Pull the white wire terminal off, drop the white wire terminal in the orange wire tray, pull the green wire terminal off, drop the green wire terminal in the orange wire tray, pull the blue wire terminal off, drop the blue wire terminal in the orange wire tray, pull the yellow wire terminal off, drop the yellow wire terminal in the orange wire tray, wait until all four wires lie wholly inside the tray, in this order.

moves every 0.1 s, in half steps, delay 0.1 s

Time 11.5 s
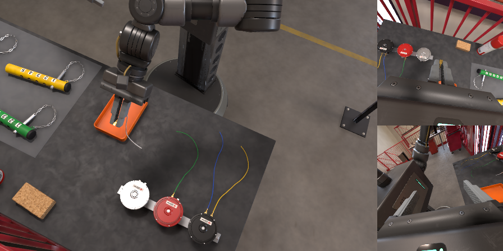C564 R455668440588537471463517409110e369691494 L464678336472575440409500542007e544622382

L419488539
L434504547
L450514546
L465516540e467498524
L478514530e479492526
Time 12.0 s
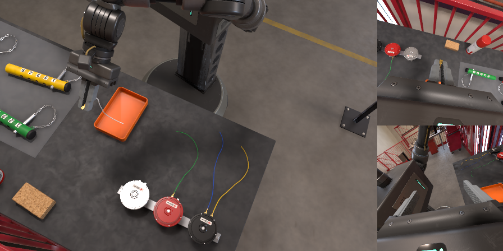C564 R455668440588536471463517409110e369691494 L446675345472575440409500542007e526622390

L487510523e487490523
L494506513e494492513
hold
hold
hold
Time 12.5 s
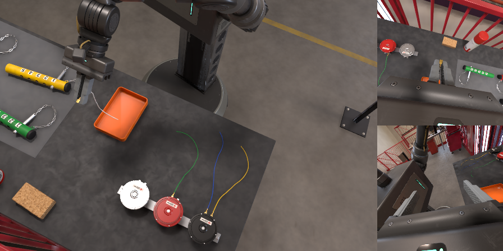C564 R455668440588536471463517409110e369691494 L442677349472575440409500542007e523620395

L500500500
hold
hold
hold
hold
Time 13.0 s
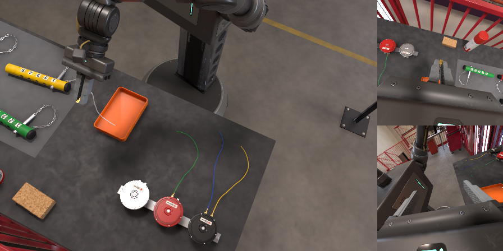C564 R455668440588536471463517409110e369691495 L442677349472575440409500542007e523620394

hold
hold
L505512493500502500500
L510526485
L516544488500504500500
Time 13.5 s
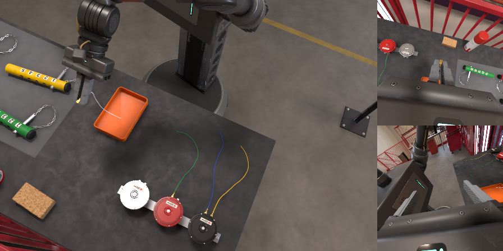C564 R455668440588536471463517409110e369691495 L442678349471575440410500543007e523620394

L520556498500504500500
L524566517500506500500
L528570532502508498500
L527572542502510498500
L525572541502510498500e510514481
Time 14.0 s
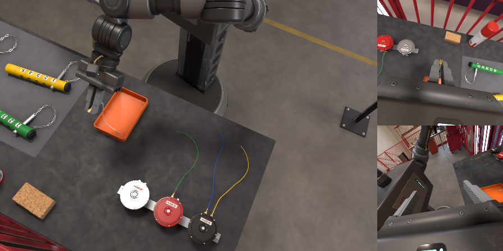C564 R455668440588536471463517409110e369691495 L447692350469575441411500547007e527624387

L524576539502510498500e502516482
L522578533502510498500e498522480
L517582526502510498500e493530473
L514586520502510500500e489538473
L512586516502508500500
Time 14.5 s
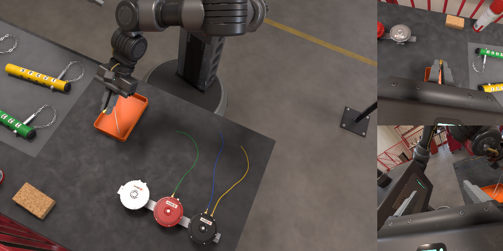C564 R455668440588536471463517409110e369691495 L453710359465576445416500554007e528629381

L510588515502508500500
L504586517502510500500
L500586514500510500500
L499582510500508500500
L495578505500506500500e470550484
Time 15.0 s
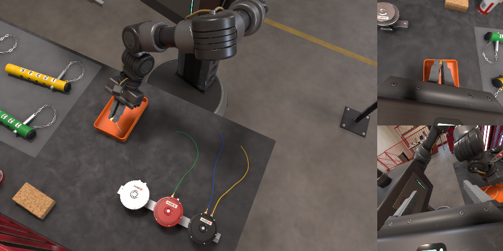C564 R455668440588537471463517409110e369691494 L455731363461576449420500560007e523640374

L492566501500504500500
L492556501500504500500
L494544501500504500500
L498532502
hold
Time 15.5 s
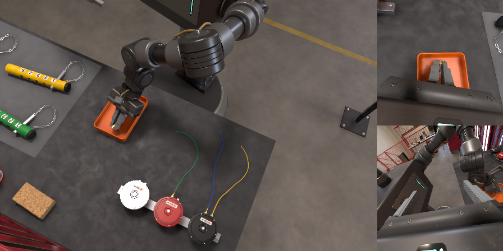C564 R455668440588536471463517409110e369691495 L453747363459577450422500563007e518651371

L500506502
hold
hold
hold
L500498500500500500521
L500498500
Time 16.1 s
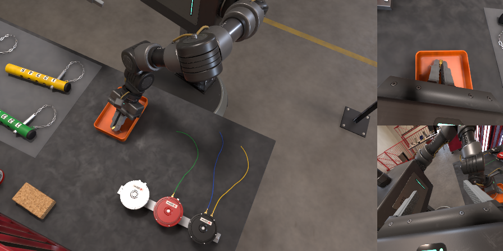C564 R455668440588537471463517409110e369691495 L453749364459577450423500564007e517653371

hold
hold
hold
hold
L500490500
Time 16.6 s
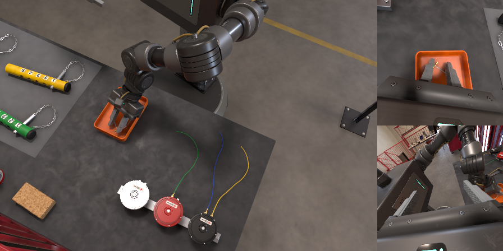C564 R455668440588537471463517409110e369691495 L453749363459577450423500564028e517653371

L500470500
L502442498
L509418493
L527420475500496500500e554442506
L552440452498492500500
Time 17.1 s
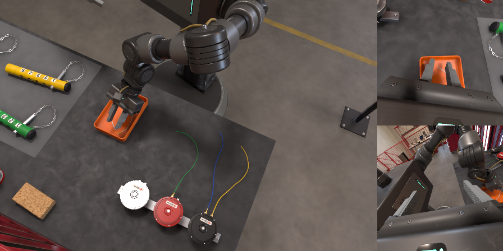C564 R455668440588536471463517409110e369691495 L454737363459576450423500563028e521647372

L575470428498488500500
L587492416500486500500e598516453
L591506412500486502500e603536448
L591512412500486502500e605544450
L591510414498486500500e606552456
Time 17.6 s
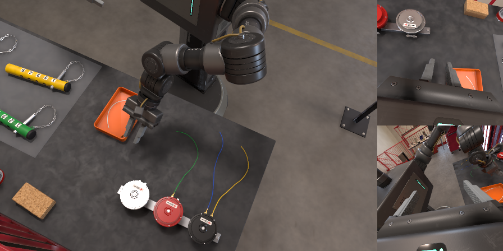C564 R455668440588536471463517409110e369691495 L472732345464576446417500555028e542644365

L591510416498486500500
L591510416498486500500
L591510414498486502500
L589512416498486502500e598550487
L582516423500490500500e592554491
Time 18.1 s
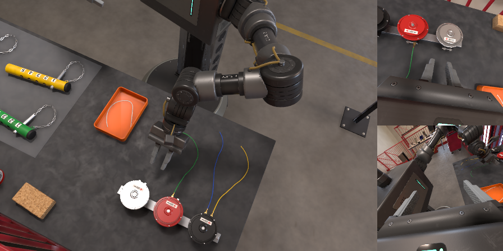C564 R455668440588536471463517409110e369691494 L494735324470575441411500546028e567655357

L570518434500494500500e577546497
L552516450
L534510470
L514504488
hold
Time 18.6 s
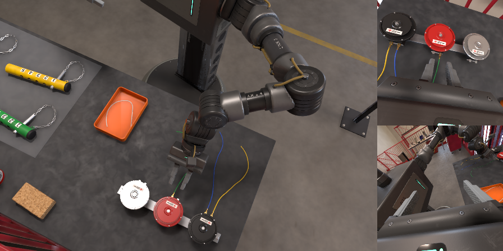C564 R455668440588537471463517409110e369691494 L507738312472575440409500542028e584665357

hold
hold
L495510491500500500483
L492520483
L489528477
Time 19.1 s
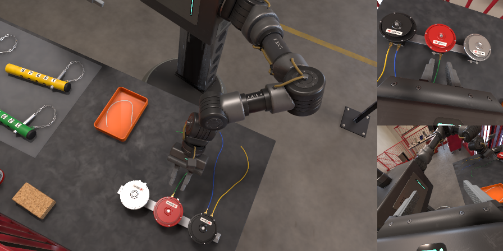C564 R455668440588537471463517409110e369691494 L507739311472575440409500542027e585665356

L489528477
L490524481
L492520485
L495514487
L495512491
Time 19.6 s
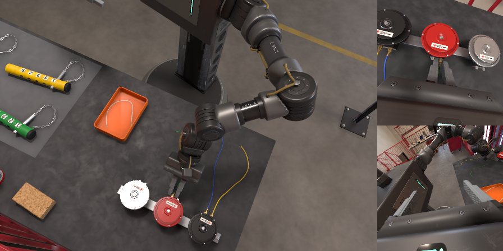C564 R455668440588537471463517409110e369691494 L505745306472575440409500542011e581669355

hold
L498502498
hold
hold
L500498500500500500489
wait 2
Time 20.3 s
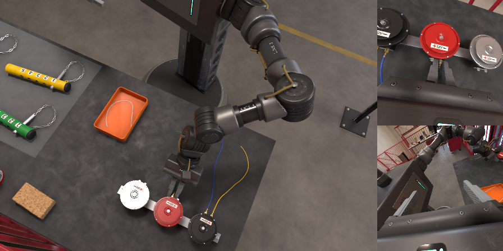C564 R455668440588537471463517409110e369691494 L504747305472575440409500542011e580670354

hold
L500500500
hold
L502500504
L503500506
L505500511
L508500517
L510500521
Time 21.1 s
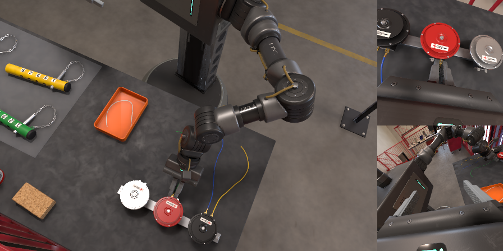C564 R455668439588537471463517409110e369691495 L504747305472575440409500542007e581670354

L513500530
L516500536502500498500
L517498540
L516488536
L514470536e513472510
